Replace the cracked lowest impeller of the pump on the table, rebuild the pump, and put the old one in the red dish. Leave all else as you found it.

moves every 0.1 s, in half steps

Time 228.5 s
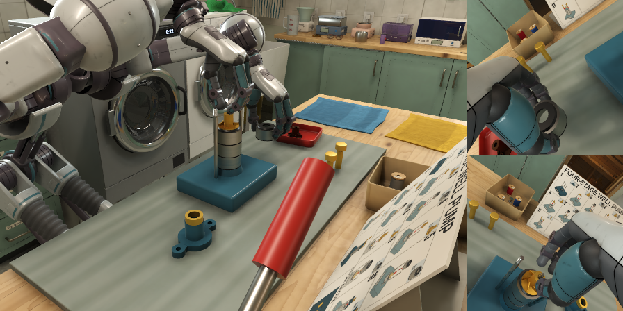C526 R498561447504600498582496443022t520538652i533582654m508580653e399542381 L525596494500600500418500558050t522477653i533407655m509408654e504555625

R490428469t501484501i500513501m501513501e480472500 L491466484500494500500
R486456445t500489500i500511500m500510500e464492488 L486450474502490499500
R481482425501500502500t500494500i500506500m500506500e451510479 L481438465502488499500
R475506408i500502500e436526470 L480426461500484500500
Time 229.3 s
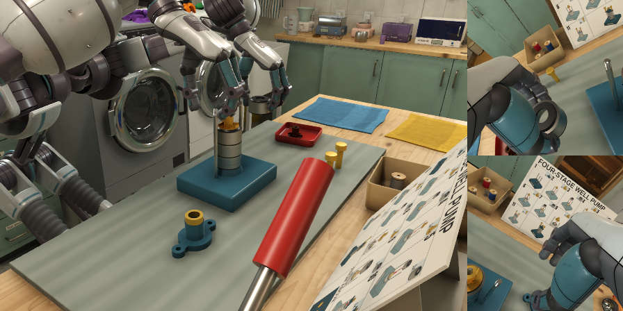C526 R490558418502600498582498443054t521521653i534596655m509595654e378548373 L518571482500600500409500542050t522477653i533407655m509408654e505538607

R483586431503500501500 L480422461500484500500
R484594437 L481430463500486500500
R483594440 L482438466500486500500
R485590443 L481450463500488500500
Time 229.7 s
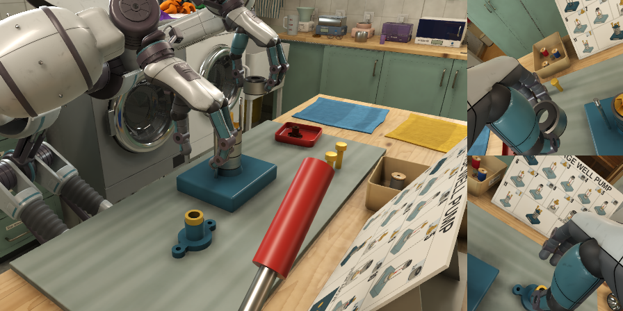C526 R487576405501600500582499443054t521521653i534595655m509596654e366558369 L514557475499600500406500533050t522477653i533407655m509408654e504529596

R486584447501502502500 L475462456499488498500e486462440
R489566457e461520496 L471480447502488499500e485464434
R490548469 L469490442502488499500
R495524485 L470496444500498500500
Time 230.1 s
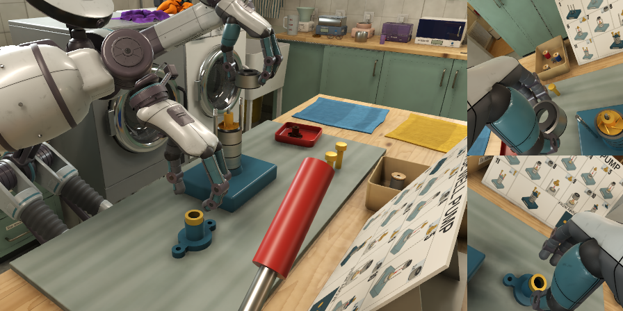C526 R484590396500600500582500443054t521521653i534595655m509596654e357563368 L509552465500600500403499525050t522477653i533407655m509408654e501522583

L471498447499512498500
L476500454499524498500
R501498502 L479500459498530501500
L480500461498530501500e502508486
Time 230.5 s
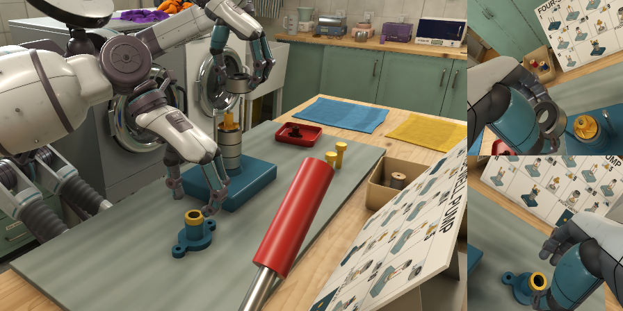C526 R484591395500600500582500443054t521521653i534595655m509596654e357564368 L504551455500600500407500537050t522477653i533407655m509408654e501523575

L479500464498528501500
L481500469500526500500
L486504475500522500500
L492508482498516501500
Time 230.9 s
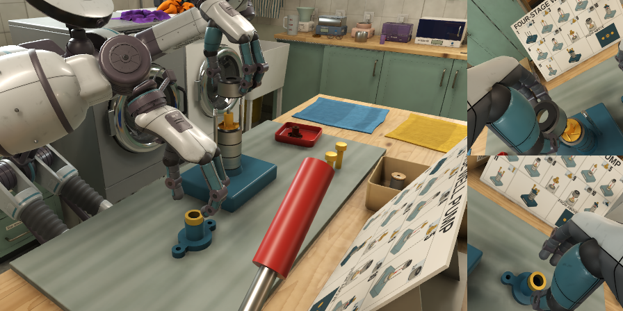C526 R484591395500600500582500443054t521521653i534595655m509596654e357564368 L500552448500600501415500553050t522477653i533407655m509408654e501525572

L494510487498512501500
L496508495
hold
hold
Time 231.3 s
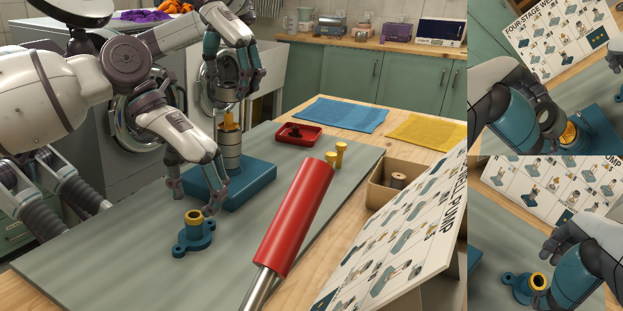C526 R484591395500600500582500443054t521521653i534595655m509596654e357564368 L499554446500600500418500558050t522477653i533407655m509408654e502527572

hold
R497510499t500503500i500496500m500497500 L501522502
R497520497t500505500i500495500m500496500 L503548501
R497532497i500495500m500496500 L503568501e512528508
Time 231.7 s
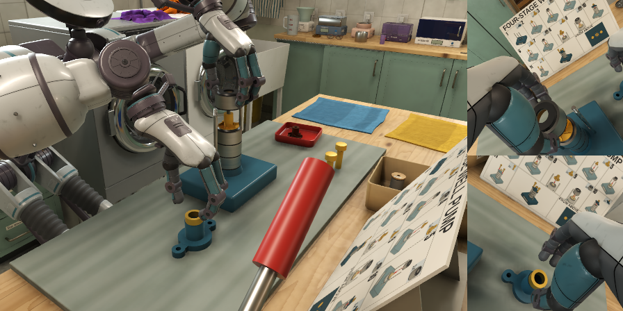C526 R483594395500600500582500443048t521524653i534592655m509593654e356565368 L499560447500600500418500557050t522477653i533407655m509408654e503529572

R499534498t500504500i500496500m500496500 L502566499e511526510
R498536501t500503500i500497500m500496500 L498550501
R498532501m500499500 L498536501t501474494
R500528500t501510499i499494499m500496499 L500522500
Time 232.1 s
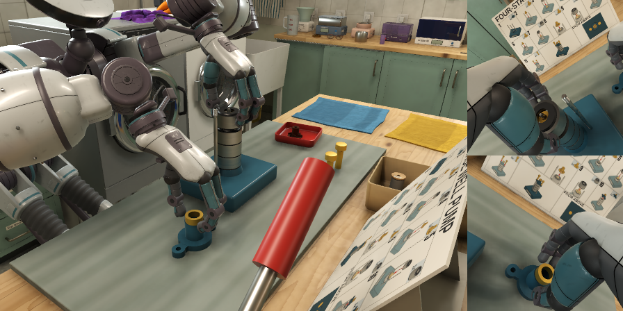C526 R483600395500600500582500443041t521527653i534588655m509589654e354567368 L499569447500600500418500557050t521477653i533407655m509408654e505534573

R500522500t500501500i500499500m500499500 L500518500
Rt500504500i500497500m500497500 L500510500
R500504500t499496501i501503501m500501501
Ri500502500
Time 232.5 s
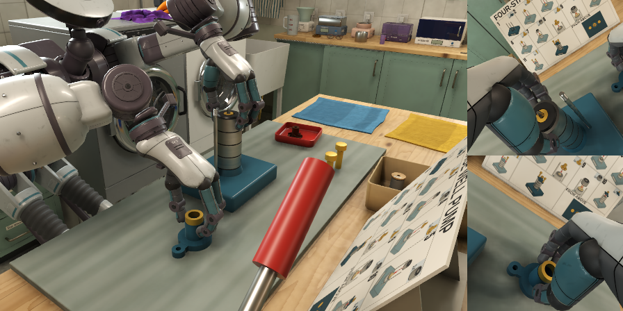C526 R483603395500600500582500443036t521530653i534586655m509587654e354567368 L499571447500600500418500557050t521477653i533407655m509408654e505535573

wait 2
Rt500499500
Rt500503500i500499500m500498500 Lt501480497i499511499m500509498
Rt500506500i500496500m500495500 L500504500t500493499i500504499m500503499
R502502499m500495500 L500502500t500501500i500499500m500499500
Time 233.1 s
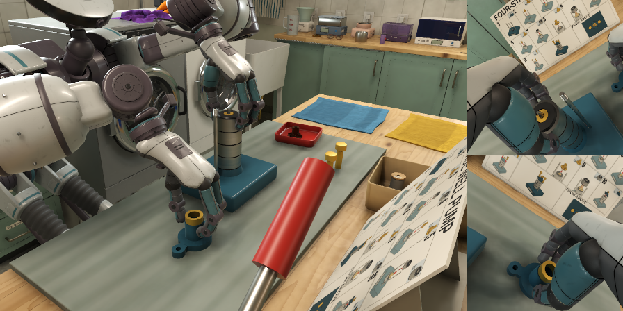C526 R483603395500600500582500443035t521531653i533586654m509586655e354568368 L499571447500600500418500557051t521478653i534407655m509407654e505535573

Rt500505500i500496500m500495500
R500502500t500499500i500495500m500500499 L500498500i499499500m500499500
Rm500501500 L500478500t500501500m500499500
Rt500505499i500499500m500497499 L500452500t500502500i500497500m500497500
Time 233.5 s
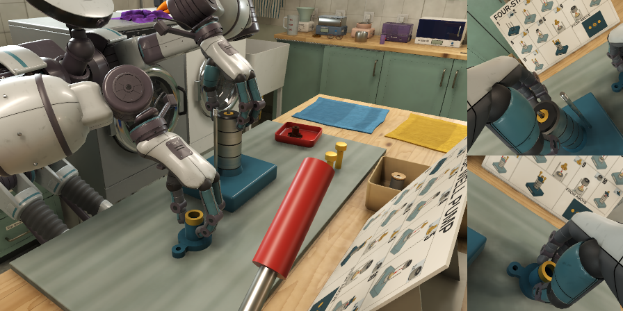C526 R484603395500600500582500443031t521532654i534583655m509585654e354568368 L499570447500600500418500557054t521480653i533405655m509406654e505535573

Rt501516496i499495498m500492498 L500428500t500505500i500495500m500495500e486462498
Rm500492498 L504418500t501504500m500496500e482456495
Rt502517495i499493498m500491497 L520424506t501502500i500498500e486464502
Rt502517495i499492498 L541438512
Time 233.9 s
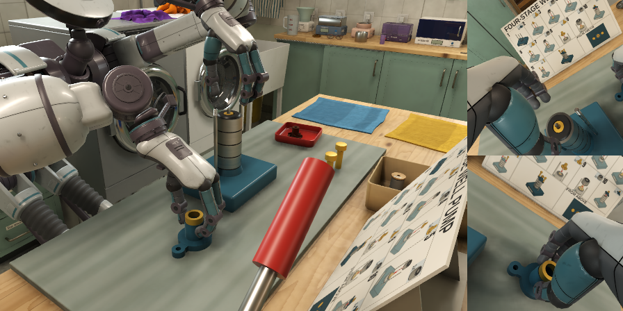C526 R483603395500600500582500443028t522535653i534583654m509584654e354568368 L500555447500600500418500558063t521484653i533400655m509401654e502527573

Rm499490497 L563466522500498500500t500499500i500501500
R502496499 L578490526
R502474499t501517496 L591514531500496500500
R500452500 L598524532500496500500e512524536
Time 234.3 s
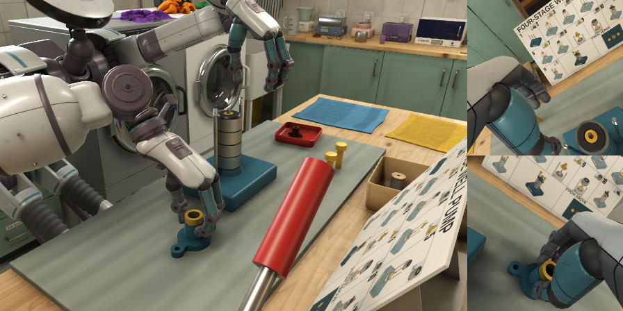C526 R483602394500600500582500443027t522535653i534582654m508583655e354568368 L515551452500600500417500556062t522483653i533401655m509401654e504529578

R501440502t501519495i499491498m500490496 L599538534500496500500e513528534
R499444503t501522493i499490497m500488495 L594546532499496498500e515538533
R500462500t501524492i498489497m500487495 L591558531499496498500e516544530
R500484500 L588566528499496498500e514542526
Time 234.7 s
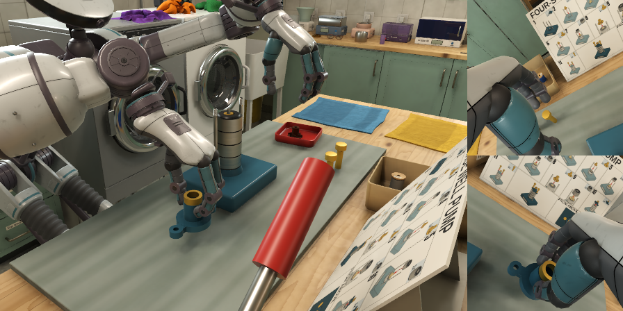C526 R483592395500600500582500443026t522536653i534581654m509583654e356565368 L534560458500600500416500554062t522483653i533401655m509401654e506536584

L588568528499496498500e513540527
L583568528500496500500
L584566530500496500500
L583566528499496498500
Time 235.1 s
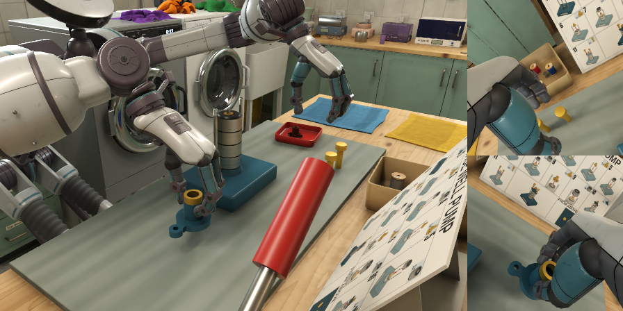C526 R483592395500600500582500443026t522536653i534581654m509583654e356565368 L552574464499600500415499552062t522483653i533401655m509401654e509545588

L581564527499496498500
L575560525e507532510
L560548521500498500500
L542532516499498498500
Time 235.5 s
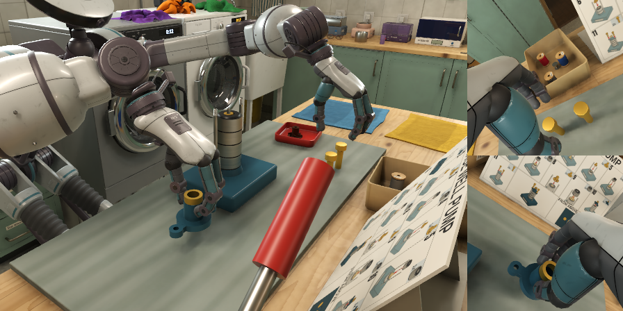C526 R484592395500600500582500443026t522536653i534581654m509583654e356565368 L567586469499600501413499550062t522483653i533401655m509401654e510552590

L519516509499498498500
L506506504
hold
hold
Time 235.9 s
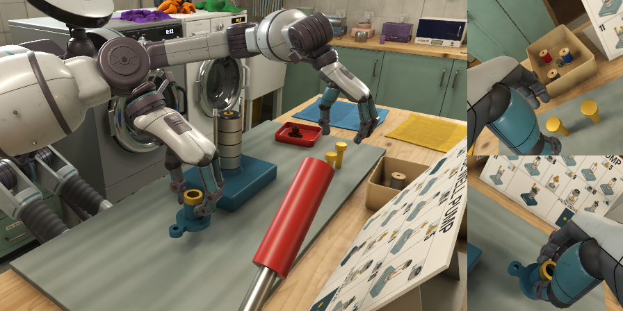C526 R483592395500600500582500443026t522536653i534581654m509583654e356565368 L570588470500600500413500549062t522483653i533401655m509401654e511553591

hold
hold
L501516502t500496500i500503500m500503500
L501532502t500493500i500507500m500507500
L501540502t500490500i500510500m500510500
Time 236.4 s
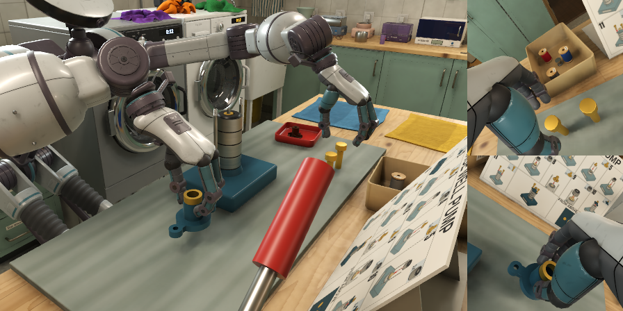C526 R483592395500600500582500443026t522536653i534581654m509583654e356565368 L570591470500600500413500549056t522480653i533404655m509404654e511555591

L501534502t500489500i500511500m500511500
L499520503t500490500i500506500m500506500
Lt500497500i500505500m500505500
L498498501t500497500i500504500m500504500
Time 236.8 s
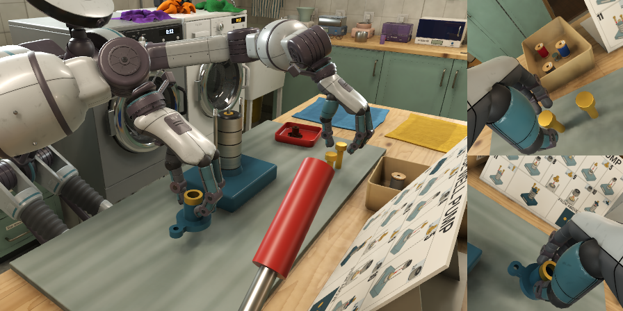C526 R483592395500600500582500443026t522536653i534581654m509583654e356565368 L570595470500600500413500549035t522469653i533414655m509414654e511558592

Li500502500m500501500
Lt500490498i500505499m500505499
Lt500498500i500503500m500503500
L500502500t500497500i500504500m500505500
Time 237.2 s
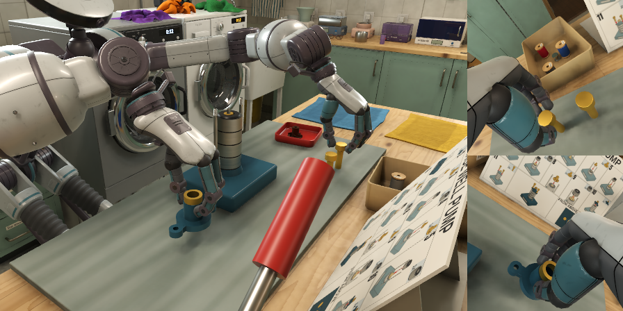C526 R483592395500600500582500443026t522536653i534581654m509583654e356565368 L570595470500600500413500549024t522464652i533419654m509419654e511558592

Lt500499501i500503501m500504501
Lt500497500i500505500m500504500
Rt500523493 Lt500496500i500505500m500505500
Lt500501500i500500499m500505500
